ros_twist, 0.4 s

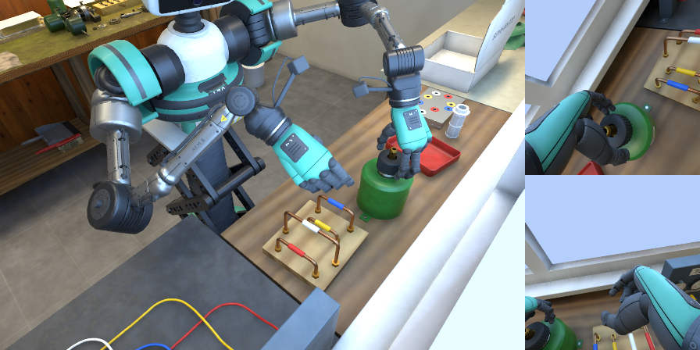R 566 -72 1104, 28 60 -75, 91 -42 1, 16, tips 15 25 124, 16 70 125, 6 43 75, -10 41 66, -21 39 59. L 572 131 1004, -23 12 -97, -88 41 26, 70, tips 15 -4 125, 23 -90 125, 6 -90 126, -10 -40 66, -21 -39 60. Base. Camera 796 -479 1544, -53 49 -69, 71 70 -6

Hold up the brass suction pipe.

right_twist: {linear: {x: 0.000, y: 0.000, z: 0.000}, angular: {x: 0.00, y: 0.00, z: 0.00}}
right_gripper: {position: 0.017}
right_thumb: {thumb_x: 0.000, thumb_y: 0.000, thumb_z: 0.000}
right_index: {index_x: 0.000, index_y: 0.000, index_z: 0.000}
right_middle: {middle_x: 0.000, middle_y: 0.000, middle_z: 0.000}
right_ring: {ring_x: 0.000, ring_y: 0.000, ring_z: 0.000}
right_little: {little_x: 0.000, little_y: 0.000, little_z: 0.000}
left_twist: {linear: {x: -0.001, y: 0.000, z: -0.002}, angular: {x: 0.01, y: 0.01, z: -2.08}}
left_gripper: {position: 0.070}
left_thumb: {thumb_x: 0.000, thumb_y: 0.000, thumb_z: 0.000}
left_index: {index_x: 0.000, index_y: 0.000, index_z: 0.000}
left_middle: {middle_x: 0.000, middle_y: 0.000, middle_z: 0.000}
left_ring: {ring_x: 0.000, ring_y: 0.000, ring_z: 0.000}
left_little: {little_x: 0.000, little_y: 0.000, little_z: 0.000}
cmd_vel: {linear: {x: 0.000, y: 0.000}, angular: {z: 0.000}}
